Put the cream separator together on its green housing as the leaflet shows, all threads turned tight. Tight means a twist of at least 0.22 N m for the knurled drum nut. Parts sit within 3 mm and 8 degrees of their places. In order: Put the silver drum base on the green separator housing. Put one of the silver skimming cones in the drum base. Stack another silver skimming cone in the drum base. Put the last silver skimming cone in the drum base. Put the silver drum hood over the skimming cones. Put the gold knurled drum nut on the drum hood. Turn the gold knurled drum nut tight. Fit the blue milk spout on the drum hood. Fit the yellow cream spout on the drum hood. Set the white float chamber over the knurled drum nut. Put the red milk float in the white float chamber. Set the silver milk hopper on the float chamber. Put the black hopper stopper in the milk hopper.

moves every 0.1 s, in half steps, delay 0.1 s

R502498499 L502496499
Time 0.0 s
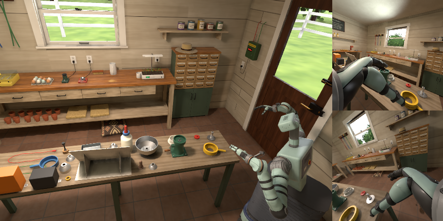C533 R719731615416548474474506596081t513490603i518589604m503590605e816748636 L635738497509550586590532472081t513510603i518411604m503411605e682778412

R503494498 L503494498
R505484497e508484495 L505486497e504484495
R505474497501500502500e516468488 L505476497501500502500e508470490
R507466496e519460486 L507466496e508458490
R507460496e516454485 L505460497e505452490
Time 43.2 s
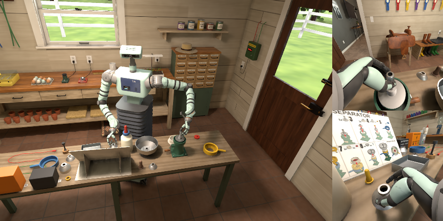C533 R394814581548567444424499435030t513510605i513568605m505537562e348763677 L544766571438575475460498591013t513474604i518448605m504448604e562707671

L494498506500478500500e507464496
L492498505500474500500
L495498503500464500500
L499496503500456500500
L498498504500454500500
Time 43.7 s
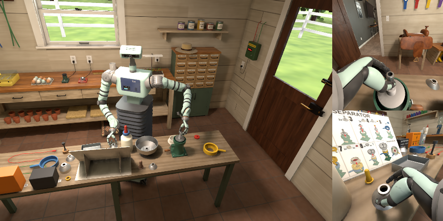C533 R394814581548567444424499434030t513510605i513568605m505537562e348763677 L544766571448575459436497577013t512474604i518448605m504447604e558713677

L497498502499456498500
L494498502499456498500
L496496500500466500500
L497496499500484500500t502489497i499509497
hold
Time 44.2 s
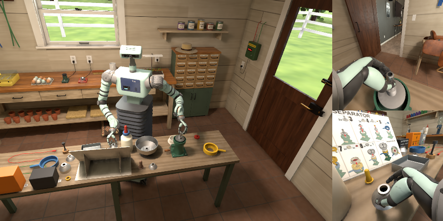C533 R394814581548567444424499435030t513510605i513568605m505537562e348763677 L544766571466574443413498549013t512474604i518448605m504447604e541739682

hold
L498498501500522500500
L499498498500542500500
L501496497500548500500
L502496496500548500500
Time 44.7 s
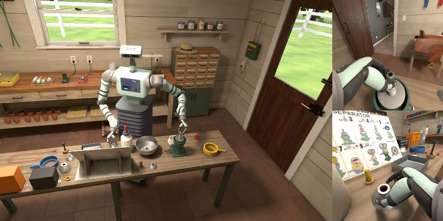C533 R394814581548567444424499434030t513510605i513568605m505537562e348763677 L544767571456575450424498565013t514474604i518449605m504448604e547732682

L502496496500540500500
L501496497500530500500
L496498500501528502500e539396445
L502498499502528499500e519448459
L506498494501534497500
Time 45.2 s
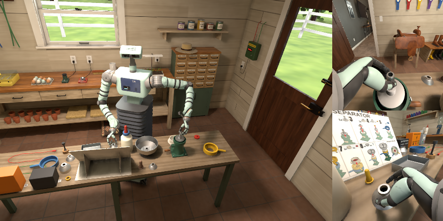C533 R394814581548567444424499435030t513510605i513568605m505537562e348763677 L544767571441575470452497588013t514475604i518449605m504448604e563702671

L500496496500538500500
L494496499498526501500
L496496500
hold
Lt499488497i499508498
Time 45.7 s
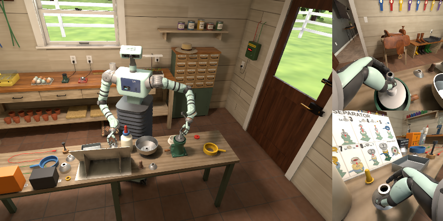C533 R394814581548567444424499435030t513510605i513568605m505537562e348763677 L544766571437575481469498595013t514475604i518449605m504448604e560713671

L498496501500494500500
L499498503500476500500
L499500506502462499500e518422495
L494498506500466500500t501490497i500507497m500503499
L490496504497476502500
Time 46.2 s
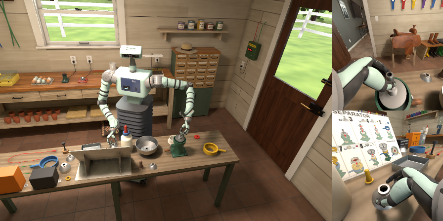C533 R394814581548567444424499435030t513510605i513568605m505537562e348763677 L544766571442576470451497587013t512474604i517449606m504448604e562703671

L494498502498476501500t502491498i500506498
L497498502500470500500t502490497
L498498504500462500500t501488497i499507498
L496498505500456500500i499508497
L495498503500454500500t501489497
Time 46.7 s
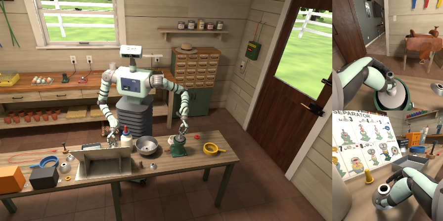C533 R394814581548567444424499434030t513510605i513568605m505537562e348763677 L544766571452574453428497569013t513474604i518449605m503447604e553723681

L494498502500454500500
L494498502500454500500
L494496502499466498500
L494496502501484497500
L496496500t501490497i500507498
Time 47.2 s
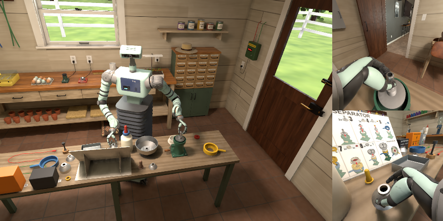C533 R394814581548567444424499435030t513510605i513568605m505537562e348763677 L544766572474575439407498537013t513474604i517449605m503447604e534746681

hold
hold
L497498502500484500500
L494500502500466500500e452544476
L493500500500462500500
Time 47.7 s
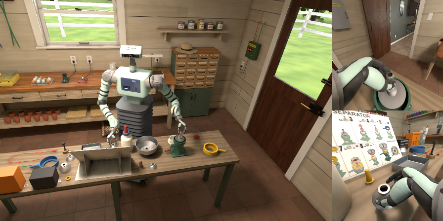C533 R394814581548567444424499435030t513510605i513568605m505537562e348763677 L544767572479575437404498529014t513474604i518449605m503447604e532749680

L493500500500464500500t501491498
L494502499500474500500
L496502500500486500500
hold
Lt502491497i499505498m500502499
